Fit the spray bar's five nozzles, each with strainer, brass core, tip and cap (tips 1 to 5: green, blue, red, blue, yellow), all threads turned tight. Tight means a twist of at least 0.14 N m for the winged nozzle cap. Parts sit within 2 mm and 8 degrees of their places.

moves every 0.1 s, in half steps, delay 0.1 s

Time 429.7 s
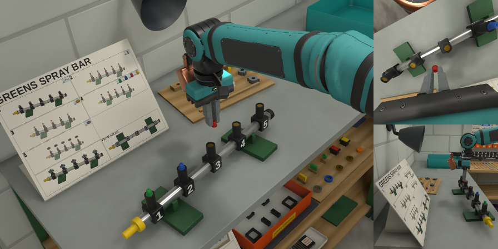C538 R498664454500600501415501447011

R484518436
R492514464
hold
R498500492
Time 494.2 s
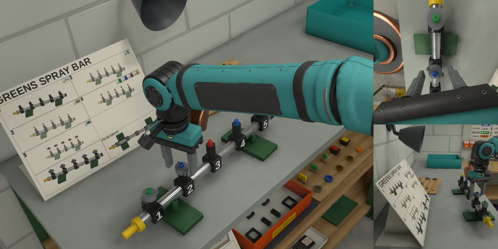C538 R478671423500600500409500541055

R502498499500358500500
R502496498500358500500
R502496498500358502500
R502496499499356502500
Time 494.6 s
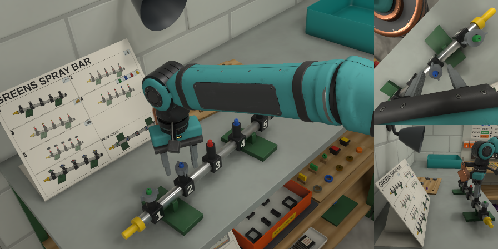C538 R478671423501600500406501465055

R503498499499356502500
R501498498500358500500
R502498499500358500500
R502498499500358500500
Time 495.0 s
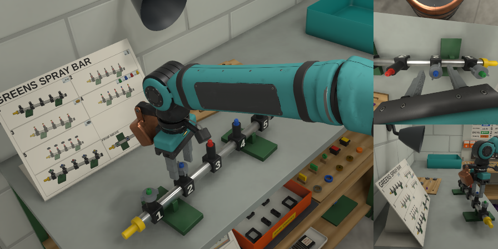C538 R478670423500600500459500409055

R502498499500358500500
R502498500500384500500
R502498498500426500500
hold
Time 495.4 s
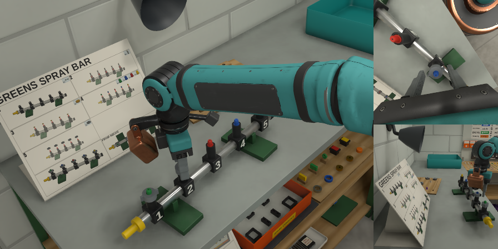C538 R478671423500600500529500404055

hold
hold
hold
R500498500500500500482
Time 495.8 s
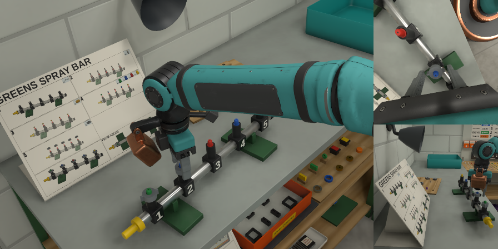C538 R478671423500600500538500407055

hold
hold
hold
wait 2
R503498499500544500500
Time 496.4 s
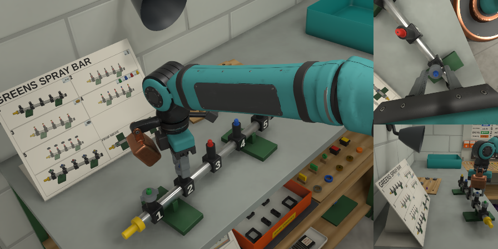C538 R478671423500600500538500407043

R503498499500586500500
R502498501500620500500
R502498500500632500500
R502498500500638500500
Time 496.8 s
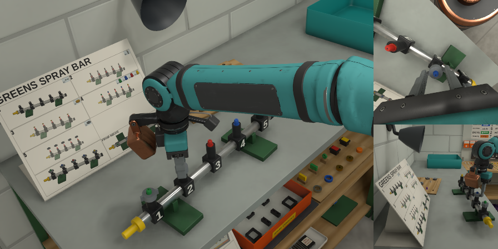C538 R478671423500600500495500400043

R502498500500640500500
R502498499500640500500
R502498499500640500500
R502498499501638502500
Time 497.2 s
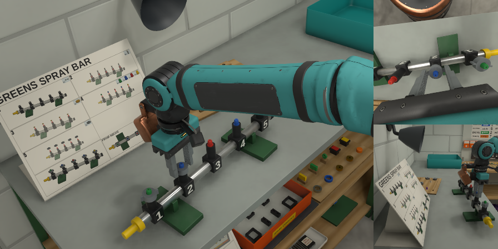C538 R478671423500600500427500432043

R501498498502638501500
R501498498500640500500
R501498498500640500500
R502498500500640500500
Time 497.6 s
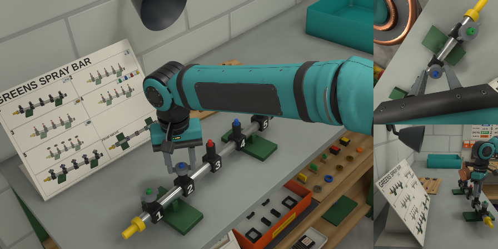C538 R478671423500600500400500501043

R502498500500636500500
R502498499500624500500
R502498499502608499500
R502498499500586500500
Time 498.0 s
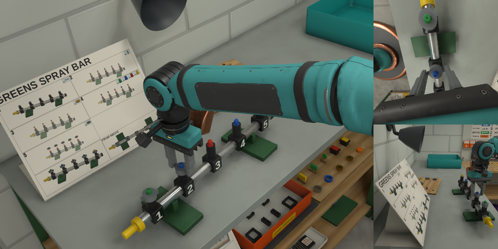C538 R478671423500600500426500567043

R501498499500568500500
R501498498500552500500
R501498498500538500500
R500498500500524500500
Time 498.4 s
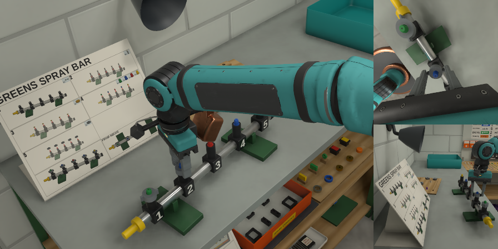C538 R478671423500600500456500590043

hold
hold
hold
hold
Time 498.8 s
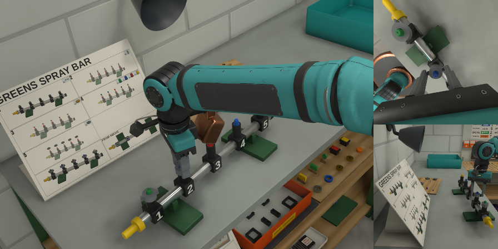C538 R478671423500600500462500593043

R501498498500500500500
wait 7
R501498498500500500515
hold
hold
hold
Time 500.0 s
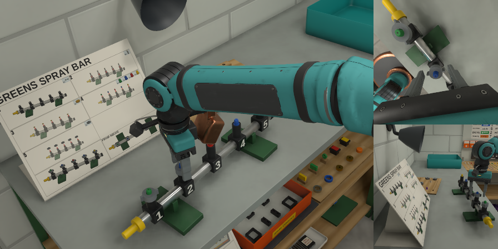C538 R478671423500600500462500593058

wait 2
R502476501
R503456503
R511434522
R522428546500500500487
R540440583500498500500
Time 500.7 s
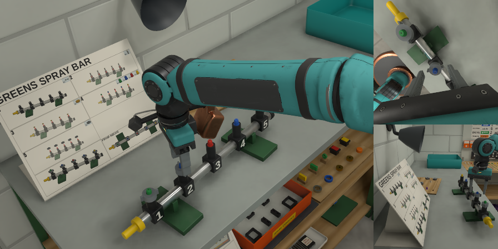C538 R478666424500600500462500593058

R553460614500496500500
R564486639500494500500
R570504650500492500500
R571518654500490500500
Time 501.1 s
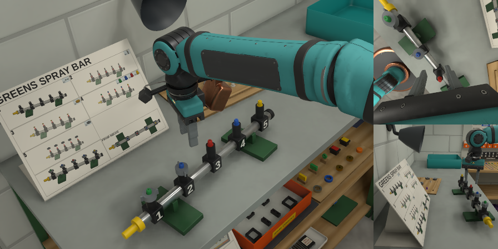C538 R485658439500600499461500592045

R572528654503488499500
R571534653503488499500
R570540655503486499500
R567542656503486499500
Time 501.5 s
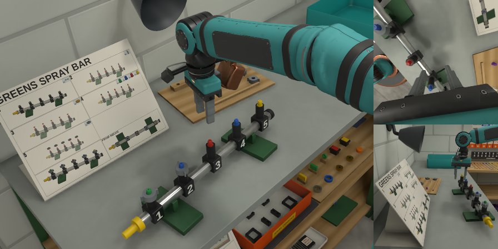C538 R496662464500600499455501589045

R563542657503484499500
R557542659503484499500
R549542660503484499500
R539544664501486498500
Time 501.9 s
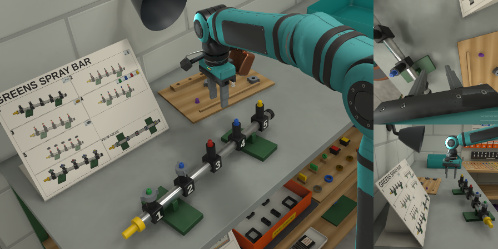C538 R506669489500600500448500585045

R528544665501486498500
R512544666500488500500
R494544666502490501500
R471542661502492501500
